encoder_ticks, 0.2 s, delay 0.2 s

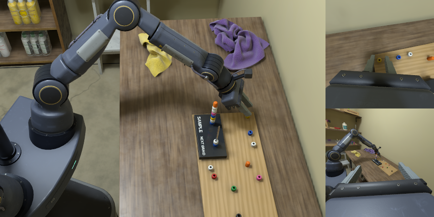R joints -75 -47 -60 88 11 78 100, 359 -314 394, 34 93 -14, 92 -29 27, 110. L joints 29 41 15 76 139 -22 10, 672 421 58, 64 8 -76, 12 -99 0, 29. Torso joints 468. Base. Camera 691 -465 1176, -21 56 -80, 94 35 0
1198,1514,1367,3053,2171,2939,3184,110,2381,2509,2224,2911,3634,1794,2162,29,468,0,0,2048

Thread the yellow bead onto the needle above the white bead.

1197,1514,1366,3053,2171,2939,3184,110,2379,2511,2220,2913,3631,1798,2166,29,468,0,0,2048
